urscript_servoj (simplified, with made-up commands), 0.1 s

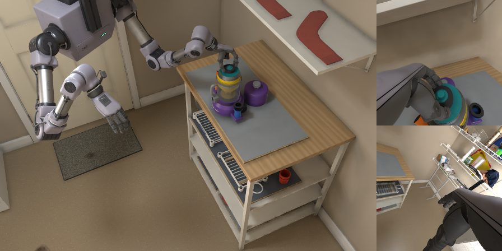R joints 33 37 127 -138 115 -156, 449 -260 365, 0 0 -100, 100 0 0, 96, tips 15 -12 123, 26 105 124, 5 106 125, -16 106 122, -40 102 103. L joints 32 0 98 -28 -97 65, 601 346 288, 35 -12 -93, -34 -94 0, 52, tips 15 -13 124, 23 -79 126, 5 -80 126, -12 -43 55, -28 -40 51. Torso joints 613. Base. Camera 1317 -869 1464, -42 51 -75, 80 59 -4
right: servoj([0.5774, 0.6540, 2.2235, -2.4050, 2.0099, -2.7204])
right: rq_move(0)
right: set_thumb([0.015, -0.012, 0.123])
right: set_index([0.026, 0.105, 0.124])
right: set_middle([0.005, 0.106, 0.125])
right: set_ring([-0.016, 0.106, 0.122])
right: set_little([-0.040, 0.102, 0.103])
left: servoj([0.5670, -0.0052, 1.7181, -0.4948, -1.6880, 1.1391])
left: rq_move(117)
left: set_thumb([0.015, -0.013, 0.124])
left: set_index([0.023, -0.079, 0.126])
left: set_middle([0.005, -0.080, 0.126])
left: set_ring([-0.012, -0.043, 0.055])
left: set_little([-0.028, -0.040, 0.051])
set_torso([0.613])
set_base([0.000, 0.000, 0.0000])

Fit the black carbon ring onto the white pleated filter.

right: servoj([0.5771, 0.6512, 2.2244, -2.4072, 2.0111, -2.7205])
left: servoj([0.6004, 0.0362, 1.7410, -0.4400, -1.7218, 1.1017])
left: rq_move(110)
left: set_thumb([0.015, -0.011, 0.124])
left: set_index([0.023, -0.081, 0.126])
left: set_middle([0.005, -0.082, 0.126])
left: set_ring([-0.012, -0.043, 0.056])
left: set_little([-0.028, -0.041, 0.051])
set_base([0.000, 0.000, -0.0001])
